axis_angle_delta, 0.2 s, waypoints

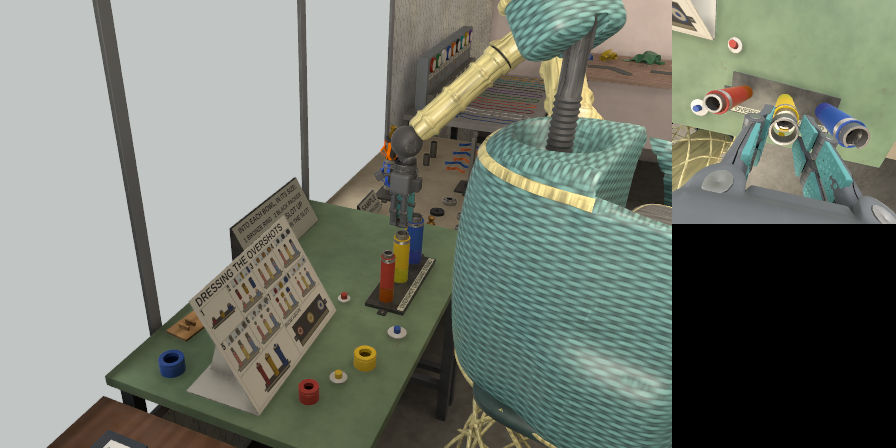R 558 -377 225, 1 1 -100, 16 -99 -1, 35. Base. Camera -237 1031 1064, 52 -71 -47, -81 -59 0

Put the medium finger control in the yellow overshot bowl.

position: -0.3 -0.2 -0.7; rotation: -0.75 0.66 -0.02 0.6; gripper: 3.0
base: 0.0 0.0 0.0
